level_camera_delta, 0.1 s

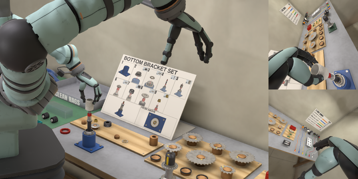R 124 270 942, 0 100 0, 91 0 41, 81, tips 13 -10 103, 18 89 104, 3 90 105. L -142 655 1631, 1 100 -1, -99 1 17, 26, tips 13 -19 104, 20 -57 106, 5 -58 106. Base. Camera 858, 2 35 94, 100 -5 0

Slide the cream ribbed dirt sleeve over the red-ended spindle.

R500500500500500500500 L500515500500500500485t501489498i499505499m500506498
